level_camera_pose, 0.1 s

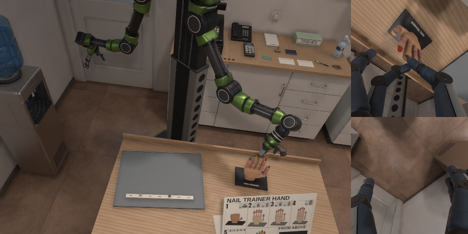R -529 1213 1739, 0 100 0, -72 0 -69, 126, tips 0 -75 146, 12 74 147, -12 74 147. L 511 1084 829, -1 100 9, -86 4 -50, 24, tips 0 6 144, 12 -66 147, -12 -4 144. Base. Camera 2182, 4 71 70, 100 -6 0
R368803685500600500428500431126t500500500i500500500m500500500 L628771457499600509414504450024t500500500i500500500m500500500 B500500500

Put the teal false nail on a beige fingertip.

L628772457499600510414504450009t500497499m500504498
